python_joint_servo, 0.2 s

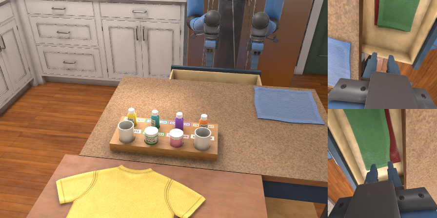R joints -19 -3 121 -3 -110 -72, 411 -112 862, 14 0 -99, 99 0 14, 26. L joints -19 -3 120 -3 -110 -72, 412 110 862, 14 1 -99, -99 1 -14, 26. Torso joints 668. Base. Camera 1828 -119 1541, -81 -13 -57, -15 99 -1
right.servo_j([-0.334, -0.050, 2.104, -0.049, -1.922, -1.255])
right.gripper.move(0.026)
left.servo_j([-0.339, -0.044, 2.099, -0.054, -1.925, -1.259])
left.gripper.move(0.026)
torso.move(0.668)
base.move(0.000, 0.000, 0.000)

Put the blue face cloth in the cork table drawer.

left.servo_j([-0.339, -0.044, 2.099, -0.053, -1.925, -1.259])
base.move(0.000, 0.049, 0.001)
